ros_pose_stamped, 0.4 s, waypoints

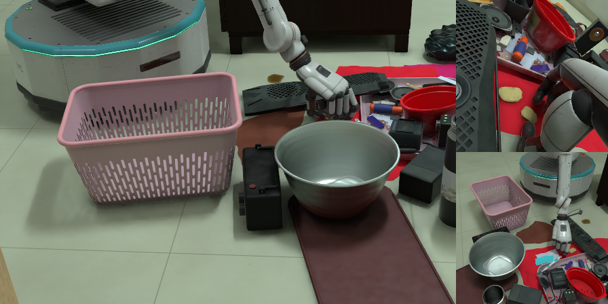R 685 327 -1, 3 1 -100, 91 42 3, 22, tips 24 36 155, 24 97 157, 8 62 105, -14 57 94, -31 56 85. Camera 1921 -901 999, -70 48 -53, 60 79 -7
pose: {position: {x: 0.6853, y: 0.3266, z: -0.0008}, orientation: {x: 0.539, y: 0.842, z: 0.011, w: 0.010}}
gripper: {position: 0.0224}
thumb: {thumb_x: 0.0237, thumb_y: 0.0358, thumb_z: 0.1549}
index: {index_x: 0.0237, index_y: 0.0972, index_z: 0.1567}
middle: {middle_x: 0.0085, middle_y: 0.0618, middle_z: 0.1051}
ring: {ring_x: -0.0145, ring_y: 0.0566, ring_z: 0.0939}
little: {little_x: -0.0306, little_y: 0.0556, little_z: 0.0849}

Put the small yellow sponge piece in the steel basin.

pose: {position: {x: 0.6844, y: 0.3262, z: -0.0001}, orientation: {x: 0.539, y: 0.842, z: 0.012, w: 0.010}}
gripper: {position: 0.0191}
thumb: {thumb_x: 0.0237, thumb_y: 0.0389, thumb_z: 0.1549}
index: {index_x: 0.0237, index_y: 0.0942, index_z: 0.1567}
middle: {middle_x: 0.0084, middle_y: 0.0619, middle_z: 0.1051}
ring: {ring_x: -0.0146, ring_y: 0.0567, ring_z: 0.0939}
little: {little_x: -0.0296, little_y: 0.0556, little_z: 0.0852}
